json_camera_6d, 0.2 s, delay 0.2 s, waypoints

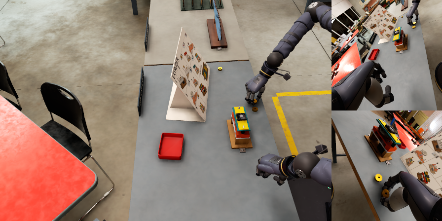R 440 -48 1534, 7 71 70, -87 39 -31, 18, tips 14 29 124, 24 61 125, 6 63 125, -10 43 56, -22 42 51. L 355 226 1054, 7 71 70, 57 55 -62, 13, tips 18 -27 106, 17 -67 107, 6 -44 74, -10 -40 66, -22 -39 60. Base. Camera 1923, -7 -71 -70
{"right": {"position": [0.440, -0.048, 1.534], "rotation": [0.491, 0.584, -0.646, -0.868, 0.392, -0.306], "gripper": 0.018, "thumb": [0.014, 0.029, 0.124], "index": [0.024, 0.061, 0.125], "middle": [0.006, 0.063, 0.125], "ring": [-0.010, 0.043, 0.056], "little": [-0.022, 0.042, 0.051]}, "left": {"position": [0.355, 0.226, 1.054], "rotation": [0.820, -0.442, 0.364, 0.568, 0.545, -0.616], "gripper": 0.013, "thumb": [0.018, -0.027, 0.106], "index": [0.017, -0.067, 0.107], "middle": [0.006, -0.044, 0.074], "ring": [-0.010, -0.040, 0.066], "little": [-0.022, -0.039, 0.060]}, "base": [0.000, 0.000, 0.000]}

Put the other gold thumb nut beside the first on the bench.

{"right": {"position": [0.438, -0.062, 1.506], "rotation": [0.492, 0.584, -0.646, -0.868, 0.392, -0.306], "gripper": 0.044, "thumb": [0.015, 0.014, 0.124], "index": [0.023, 0.078, 0.125], "middle": [0.006, 0.079, 0.125], "ring": [-0.010, 0.041, 0.059], "little": [-0.022, 0.040, 0.055]}, "left": {"position": [0.356, 0.226, 1.053], "rotation": [0.818, -0.444, 0.366, 0.571, 0.546, -0.613], "gripper": 0.013, "thumb": [0.018, -0.027, 0.106], "index": [0.018, -0.067, 0.108], "middle": [0.006, -0.044, 0.074], "ring": [-0.010, -0.041, 0.066], "little": [-0.021, -0.039, 0.060]}, "base": [0.000, 0.000, 0.000]}
